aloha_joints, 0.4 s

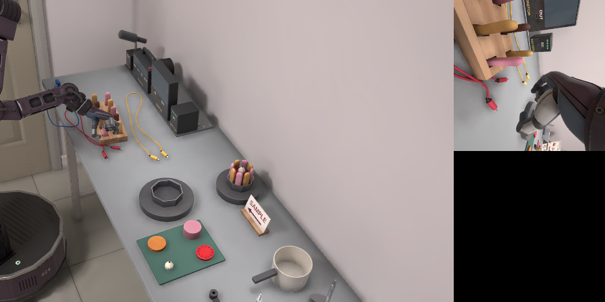R joints -39 13 31 121 -19 -60 9, 182 -481 83, -30 -59 -75, 88 -48 2, 27, tips 13 11 91, 13 66 92, 5 37 62, -8 34 55, -18 33 50. Torso joints 833. Base. Camera -884 -1508 1295, 68 35 -64, 54 -84 11
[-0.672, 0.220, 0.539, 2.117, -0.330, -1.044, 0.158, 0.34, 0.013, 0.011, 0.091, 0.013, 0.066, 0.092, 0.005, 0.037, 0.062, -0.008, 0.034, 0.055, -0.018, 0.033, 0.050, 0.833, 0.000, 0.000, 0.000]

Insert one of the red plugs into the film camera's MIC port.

[-0.716, 0.206, 0.531, 2.120, -0.343, -1.010, 0.158, 0.21, 0.014, 0.018, 0.090, 0.014, 0.059, 0.092, 0.006, 0.037, 0.063, -0.008, 0.034, 0.056, -0.018, 0.033, 0.050, 0.833, 0.000, 0.000, 0.000]
